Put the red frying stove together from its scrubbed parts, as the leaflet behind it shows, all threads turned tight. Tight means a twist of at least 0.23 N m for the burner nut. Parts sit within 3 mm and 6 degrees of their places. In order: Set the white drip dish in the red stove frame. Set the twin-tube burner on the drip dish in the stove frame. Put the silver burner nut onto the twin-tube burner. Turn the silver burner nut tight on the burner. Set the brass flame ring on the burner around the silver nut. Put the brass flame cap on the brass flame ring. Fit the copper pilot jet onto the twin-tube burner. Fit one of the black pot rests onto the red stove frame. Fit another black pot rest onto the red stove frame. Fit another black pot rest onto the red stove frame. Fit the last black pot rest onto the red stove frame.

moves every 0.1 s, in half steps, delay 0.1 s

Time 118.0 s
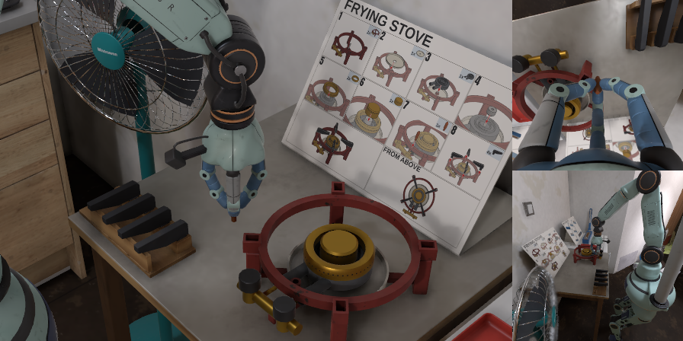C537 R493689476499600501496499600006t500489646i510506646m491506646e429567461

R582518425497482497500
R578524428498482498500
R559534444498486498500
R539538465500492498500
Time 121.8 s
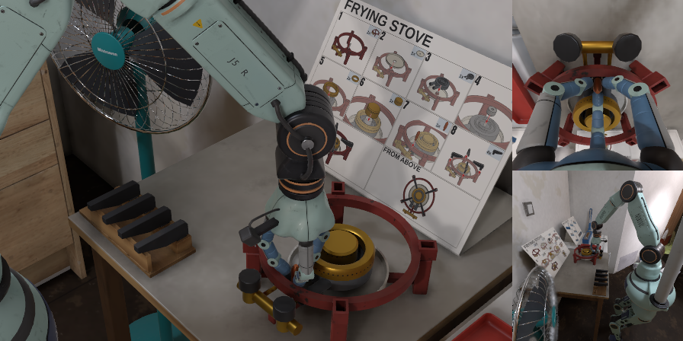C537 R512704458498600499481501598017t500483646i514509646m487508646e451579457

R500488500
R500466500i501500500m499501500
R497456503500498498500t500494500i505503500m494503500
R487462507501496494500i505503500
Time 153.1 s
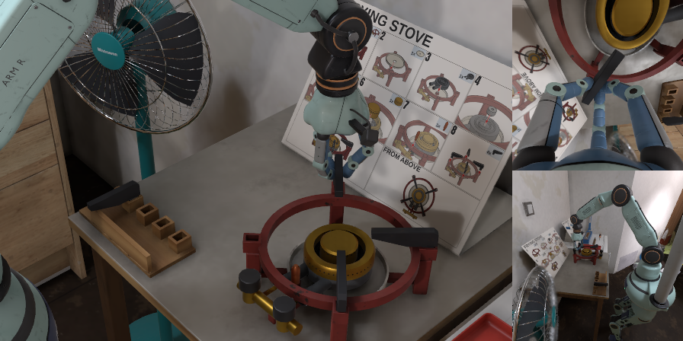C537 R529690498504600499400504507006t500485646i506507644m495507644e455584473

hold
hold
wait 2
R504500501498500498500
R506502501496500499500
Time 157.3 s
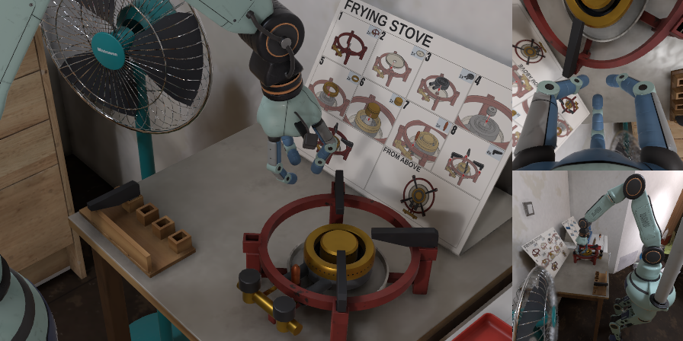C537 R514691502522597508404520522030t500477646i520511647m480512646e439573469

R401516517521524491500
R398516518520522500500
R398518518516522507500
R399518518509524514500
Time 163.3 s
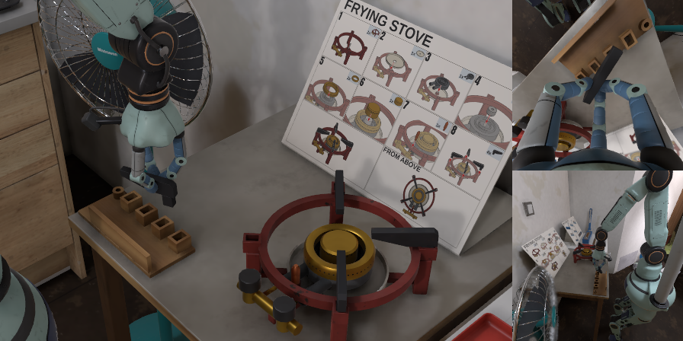C537 R461697503500600502553499585006t500484646i508506643m497506645e420565465

R543488472498578502500m518480482
R541488473500576502500
R543488470500576502500
R541488471500576502500
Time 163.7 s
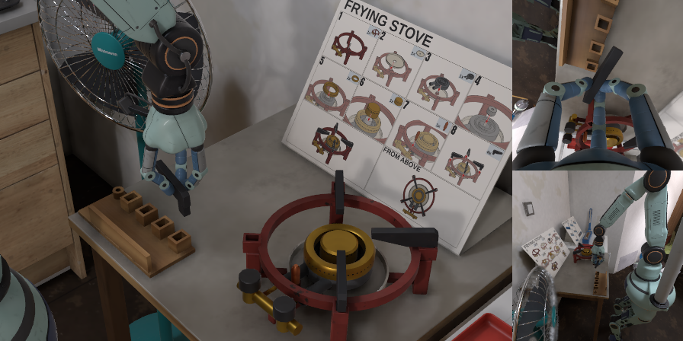C537 R470694496500600502591499542006t500484646i508506643m497506645e422566464

R543490472500576502500
R543490472498576502500
R541490471498576502500
R541490471500576502500t501523487m517479483
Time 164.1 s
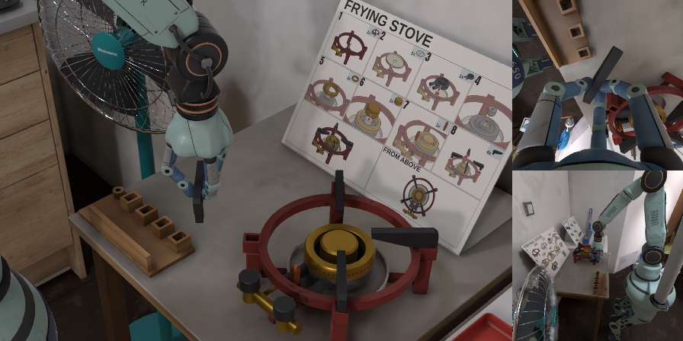C537 R479692490499600503599501486006t500484646i508506643m497506645e425566463

R541490471500576502500
R543490470500576502500
R543490472500576502500
R543490472500576502500
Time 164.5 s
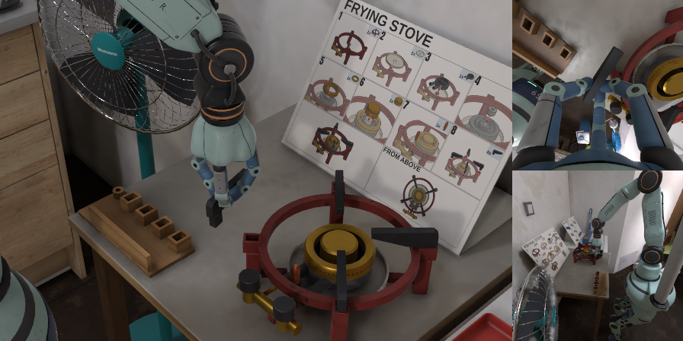C537 R488690483500600504575503434006t500484646i508506643m497506645e428567462

R541492471500576502500
R541494471501576504500
R541494473501574504500
R534502478498560502500
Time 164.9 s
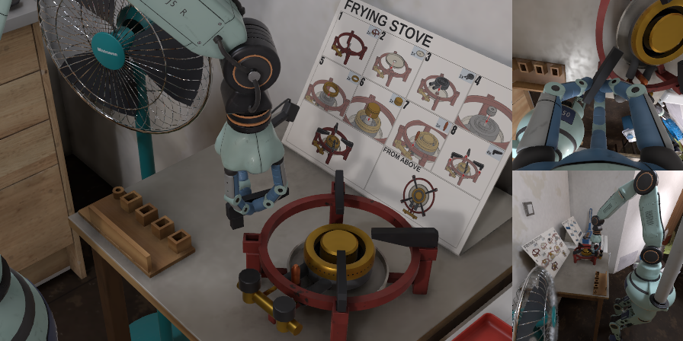C537 R498689477500600505527504404006t500484646i508506643m497506645e432569461

R523508485498544500500
R512510491500524500500
hold
Rt501523486m516478483
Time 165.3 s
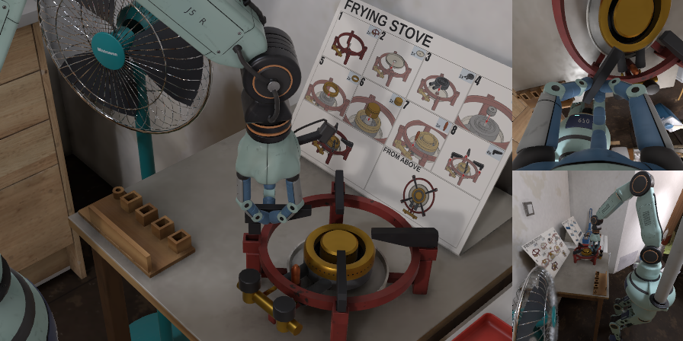C537 R503690473500600504493504400006t500484646i508506643m497506645e437571460

R498500500
hold
hold
hold
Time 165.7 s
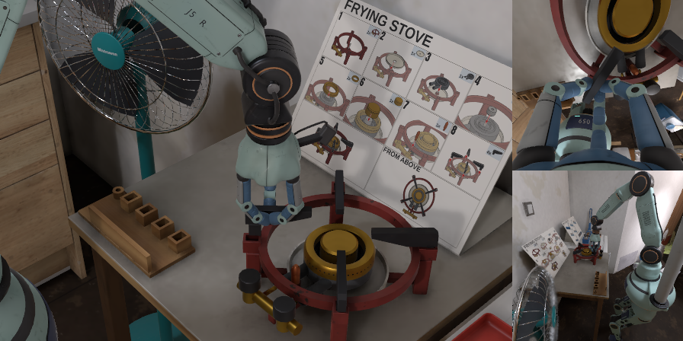C537 R503690473500600504493504400005t500484646i508506643m497506645e437571460

R496500499500502498500
R493504497498506498500
R493506497
R498508498
R502508500
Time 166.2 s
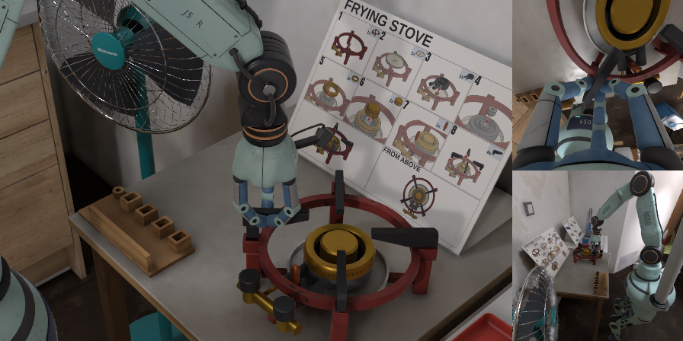C537 R502691472501600503490503401005t500484646i508506643m497506645e436570460

R504508499t501523486m515478484
R504508499
R502506500
hold
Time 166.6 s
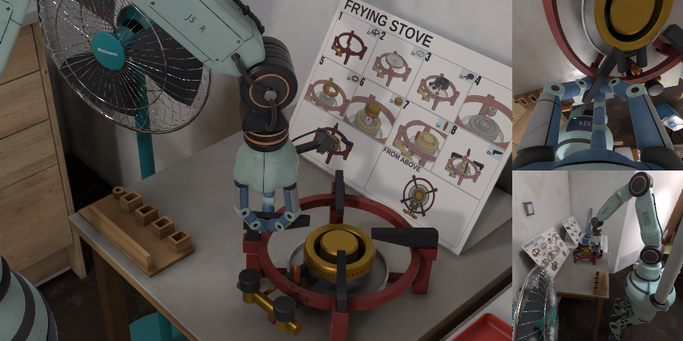C537 R502693472501600503490503401005t500484646i507506642m496505645e438571460

R500500500t501524486
hold
hold
R500512500
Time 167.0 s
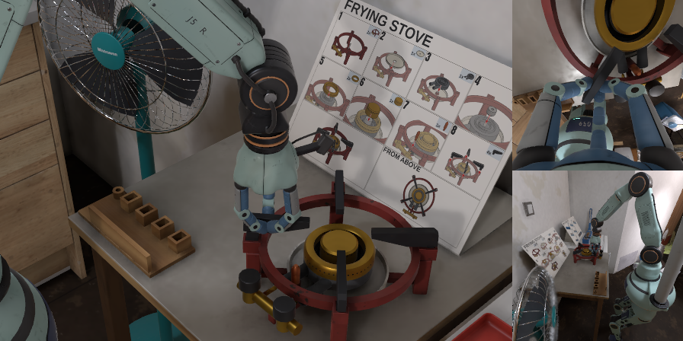C537 R502694472501600503490503401005t500484646i507506642m496505645e438571461

R498524500
R498520500
R500508500
R500502500t501524486m515478484
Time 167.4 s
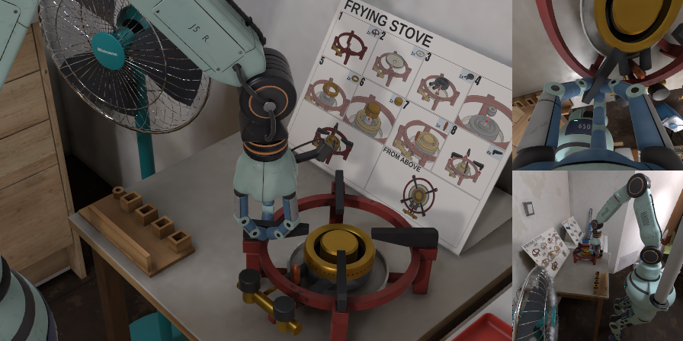C537 R502697472501600503490503401005t500484646i507506642m496505646e440572461

Rt501524486
R500500500t501524486
Rt501524486
Rt501524486
Rt501524486
R500500500t501519490i487491491m514485489
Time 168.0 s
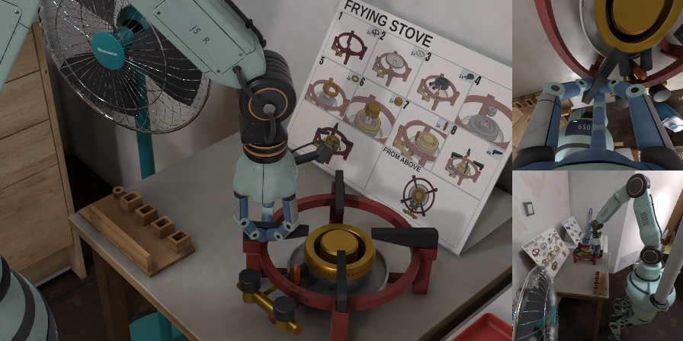C537 R502698472501600503490503401005t500484646i507506642m496505646e441573461

Rt500507497i495497497m504494497
Rt500499500i501500500m499500500
Rt500497500i503501500m497501500
Rt500496500i504502500m496502500
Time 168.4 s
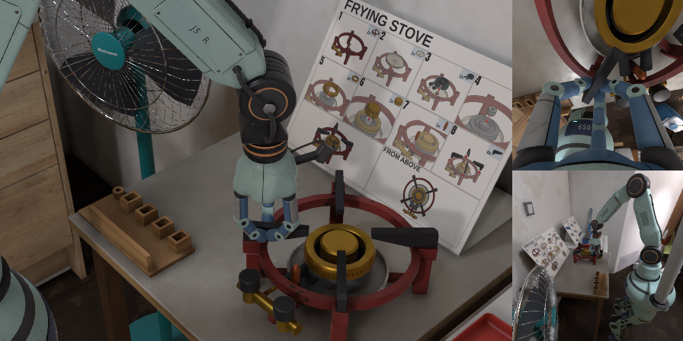C537 R502698472501600503490503401009t500481647i508507643m495507646e441573461

Rt500493500i507503502m484507500
Rt500493500i508504503m483506500
Rt500499500i507503503m489504501
R500496500i505502502m496501501
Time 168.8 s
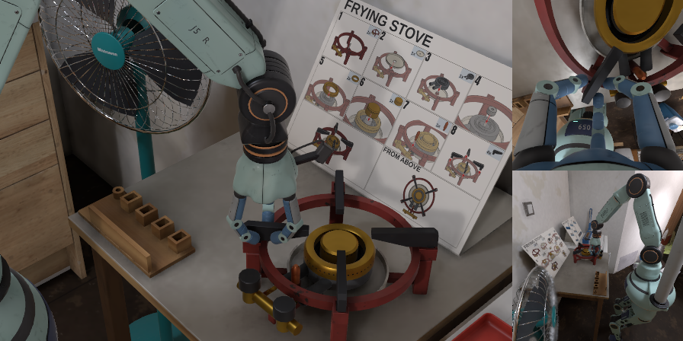C537 R502698472501600503490503401028t500474647i516510645m481512646e441573461

R500476500
R496454499500498498500t500494500i508504501m495502500
R483438496499490494500t500486500i514508500m488507500
R468434493500480490500t500487500
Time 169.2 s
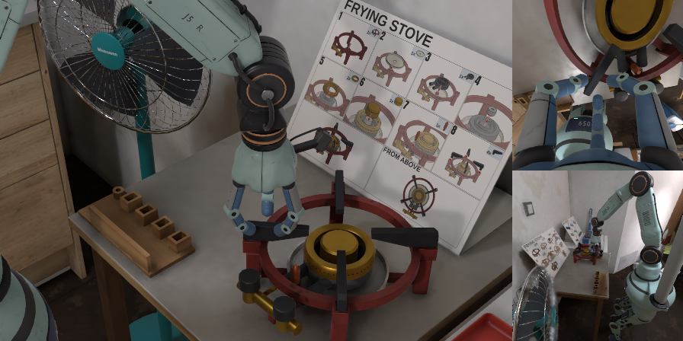C537 R502693472502600503491503400033t500475647i520512647m479513647e437571460

R459440492499474486500m492504500
R455452491497472484500
R455458489497472484500
R457458489497472484500
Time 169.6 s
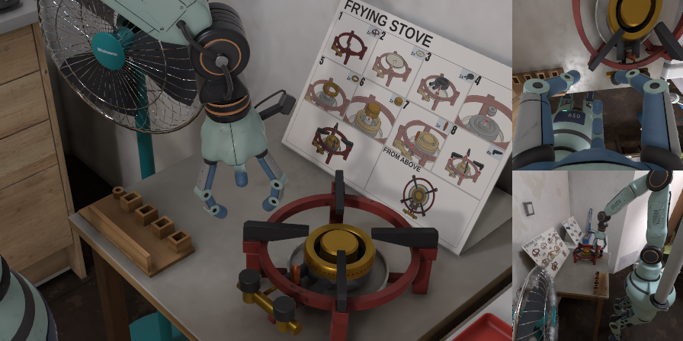C537 R493679471513599503511502401059t500462647i532519646m467519647e419564457

R461464490497474486500
R466470493498478490500
R481482496499488494500
hold
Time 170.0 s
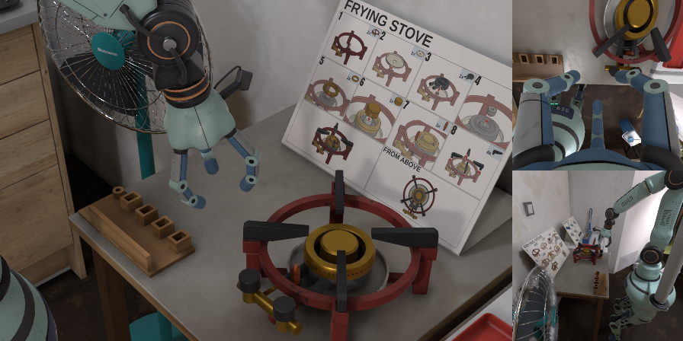C537 R485671469521598504529498404059t500462647i532519646m467519647e401561453

R500498500
hold
hold
hold
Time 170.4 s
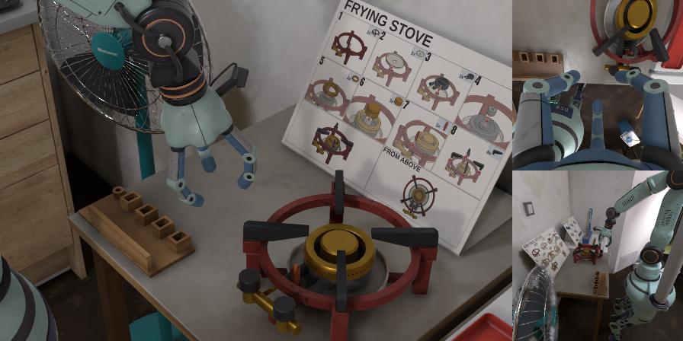C537 R485671469522598504529498404059t500462647i532519646m467519647e399561453

hold
hold
hold
hold
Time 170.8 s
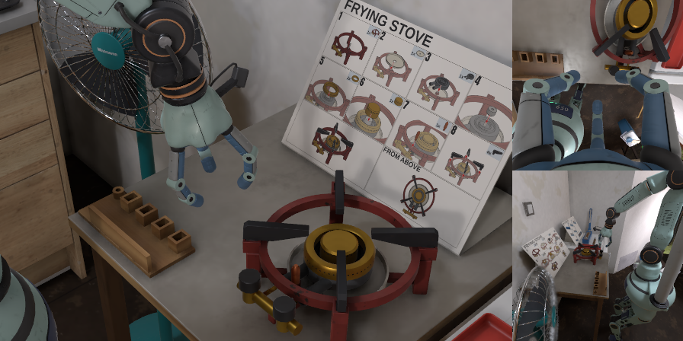C537 R485671469522598504529498404059t500462647i532519646m467519647e399561453

hold
hold
hold
hold
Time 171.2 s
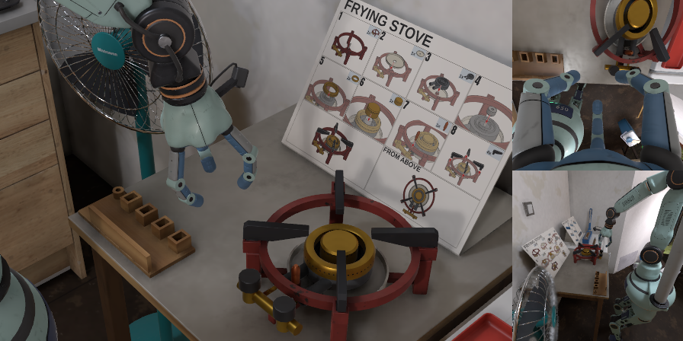C537 R485671469522598504529498404059t500462647i532519646m467519647e399561453

done
